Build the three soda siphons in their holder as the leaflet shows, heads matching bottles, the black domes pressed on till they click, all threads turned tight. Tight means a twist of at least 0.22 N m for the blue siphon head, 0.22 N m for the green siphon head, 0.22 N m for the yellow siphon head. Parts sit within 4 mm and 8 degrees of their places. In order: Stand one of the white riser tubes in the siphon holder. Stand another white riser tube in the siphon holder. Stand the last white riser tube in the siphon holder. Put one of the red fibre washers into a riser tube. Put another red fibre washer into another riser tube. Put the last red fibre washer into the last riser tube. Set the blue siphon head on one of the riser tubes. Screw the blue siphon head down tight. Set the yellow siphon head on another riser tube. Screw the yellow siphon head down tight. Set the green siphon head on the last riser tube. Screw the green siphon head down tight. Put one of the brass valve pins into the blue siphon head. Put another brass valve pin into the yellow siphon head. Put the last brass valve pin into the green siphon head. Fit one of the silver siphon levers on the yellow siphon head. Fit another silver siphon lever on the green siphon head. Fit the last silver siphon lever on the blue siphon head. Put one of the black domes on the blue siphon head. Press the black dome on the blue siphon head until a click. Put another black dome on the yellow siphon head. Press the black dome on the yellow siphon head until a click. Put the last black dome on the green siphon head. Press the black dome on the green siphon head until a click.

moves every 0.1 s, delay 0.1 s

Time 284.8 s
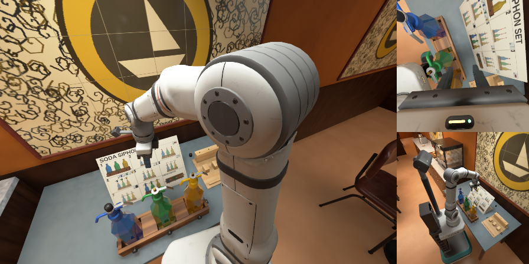C541 R452621344490599498482500598044e515520285

R530500549500500502500
R530500549500500502500
R530500549500500503500
R530500548500500503500
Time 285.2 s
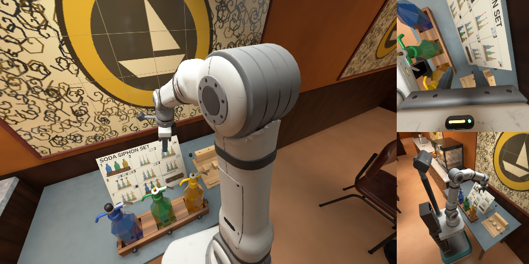C541 R464621365485599497482500598044e514522294

R530500548500501503500
R530500548500501502500
R530500548500500502500
R530500548500500503500
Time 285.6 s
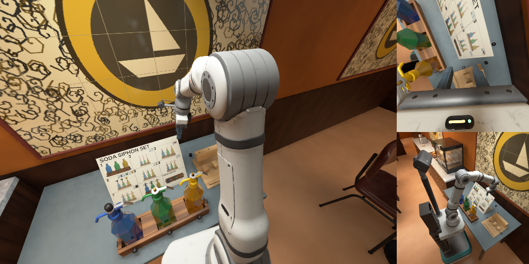C541 R477621385480598496483500599044e516525307

R530500548500500503500
R530500548500500503500
R529500548500500503500
R529502549500500503500
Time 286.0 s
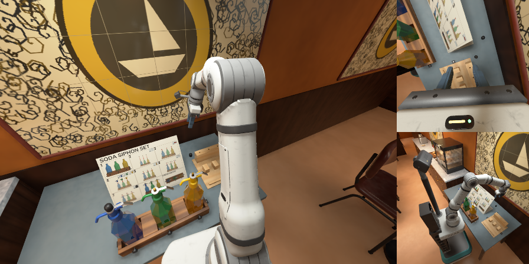C541 R489621406476597495482500598044e519532322

R526505549500500504500
R521511548499500504500
R513518544499500504500
R502526537500500504500
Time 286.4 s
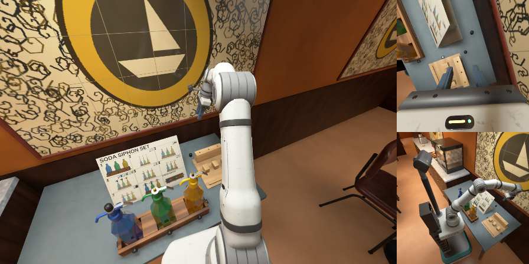C541 R500623426471595494482500598044e523545339

R492532528500501505500
R480539518500501505500
R471543510500500505500
R466544502500500504500
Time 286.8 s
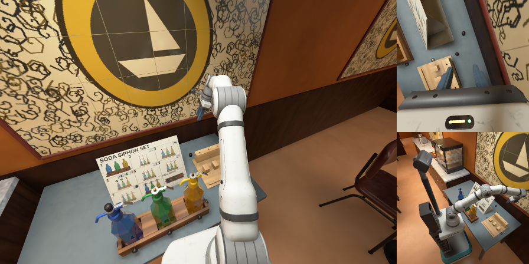C541 R498637439464593493483500598044e523560352

R464543497500500503500
R463543494500500503500
R462543494500500504500
R462543494499500504500
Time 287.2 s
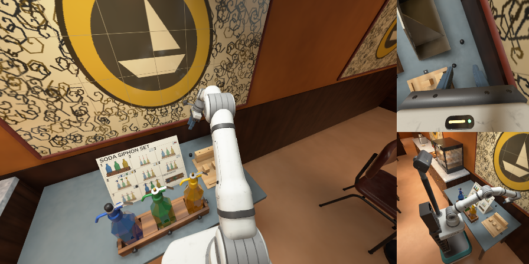C541 R483655438460591493482500598044e517567357

R462542493500500503500
R462542493500500503500
R463541493500500504500
R463542494499500504500
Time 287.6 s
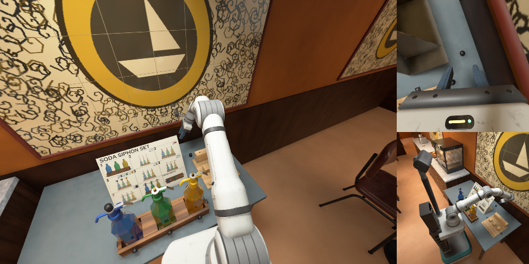C541 R467674436455589492482500598044e509576360

R467540495500500503500
R475537496500500502500
R484532497
R492525498500500501500
